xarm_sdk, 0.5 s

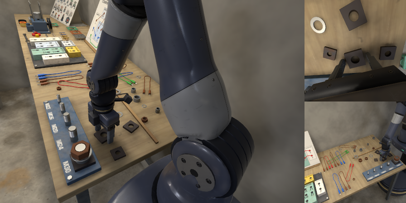R 393 39 14, 1 1 -100, -99 -11 -1, 66. Base. Camera 14 225 483, 55 -59 -59, -65 -75 15
arm.set_servo_cartesian([392.7, 38.9, 14.0, -179.4, 0.2, -83.8])
arm.set_gripper_position(507)
base.move(0.0, 0.0, 0.0)

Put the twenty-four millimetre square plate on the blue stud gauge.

arm.set_servo_cartesian([393.3, 38.7, 14.3, -179.4, 0.0, -83.4])
arm.set_gripper_position(323)
